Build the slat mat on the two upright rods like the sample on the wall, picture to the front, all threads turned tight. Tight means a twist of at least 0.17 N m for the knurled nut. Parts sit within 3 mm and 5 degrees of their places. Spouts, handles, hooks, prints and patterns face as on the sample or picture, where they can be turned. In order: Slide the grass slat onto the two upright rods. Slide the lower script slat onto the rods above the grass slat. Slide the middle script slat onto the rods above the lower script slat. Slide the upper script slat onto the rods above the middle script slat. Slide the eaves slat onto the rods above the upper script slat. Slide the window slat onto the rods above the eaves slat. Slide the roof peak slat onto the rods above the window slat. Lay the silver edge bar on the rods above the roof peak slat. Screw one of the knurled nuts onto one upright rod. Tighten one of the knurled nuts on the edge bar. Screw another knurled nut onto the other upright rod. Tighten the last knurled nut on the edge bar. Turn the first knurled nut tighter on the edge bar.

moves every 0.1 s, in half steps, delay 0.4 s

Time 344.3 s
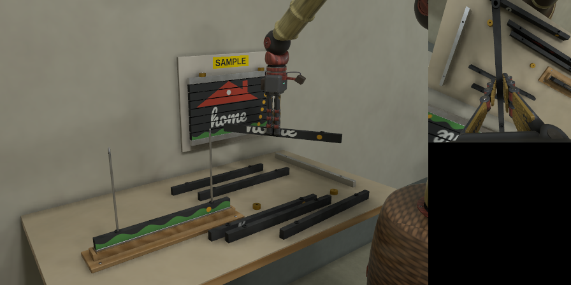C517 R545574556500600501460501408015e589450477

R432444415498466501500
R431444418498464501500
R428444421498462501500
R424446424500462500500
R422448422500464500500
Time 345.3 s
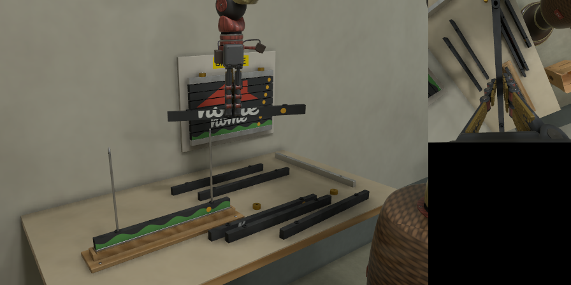C517 R507549515500600501519501402015e582440452

R431486418501472502500
R438490422501476502500
R448492436498482501500
R459492451498486501500
R475492470498490501500
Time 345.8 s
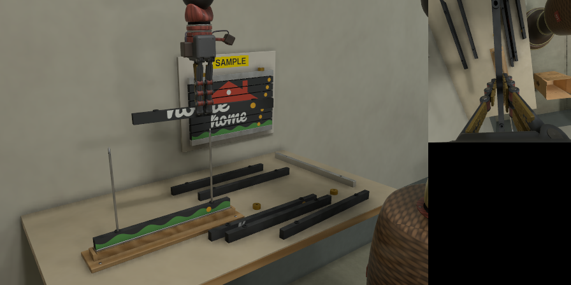C517 R487544494500600501545501411015e574441444

R488492480499494502500
R495492491
hold
hold
hold
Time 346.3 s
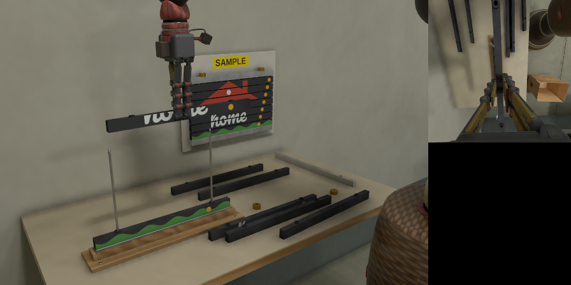C517 R477544482500600500555500416015e569442441

hold
R504496501
R507496502
R507496504
Re486500508
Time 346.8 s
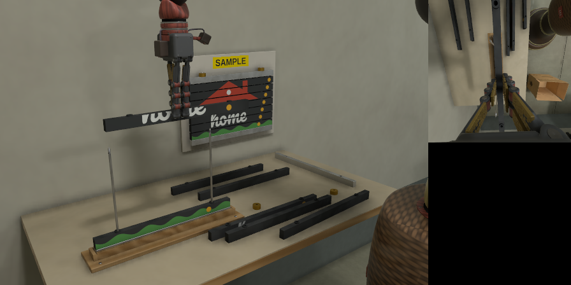C517 R477543482499600500555500417015e569442441

hold
hold
hold
hold
hold
hold
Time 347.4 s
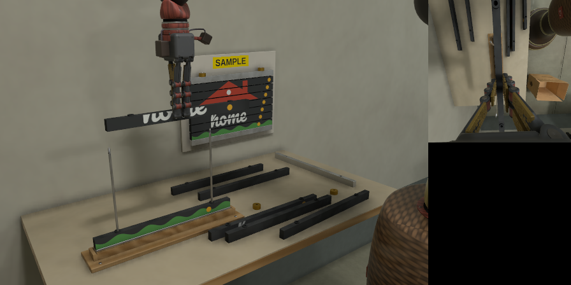C517 R477544482499600500555500417015e569442441

hold
R502496499
R491498498
R478504496502500501500
R463512494503500503500
R456518492504500505500
R458520491504500507500
R467520493
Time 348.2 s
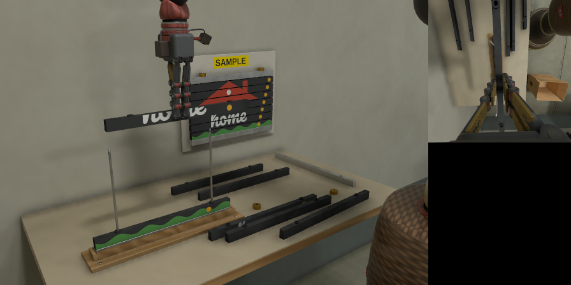C517 R477544482499600500555500416015e569442441

R480520495
R491518498501500504500
R498518501
R502514499
R506516498
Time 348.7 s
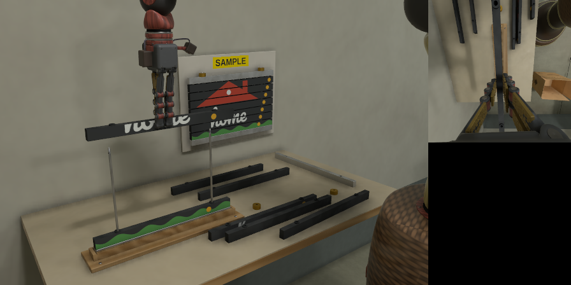C517 R466549480496600503555505417015e562446441

R504516499
R504516499
R504518499
R506516500
R504510501500500500500
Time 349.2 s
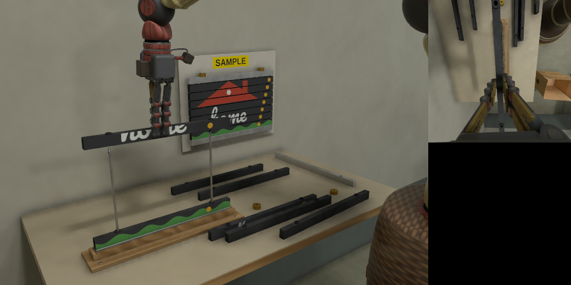C517 R464555480495600504555506417015e560448442

R504510501
R504510501
hold
hold
R504500499
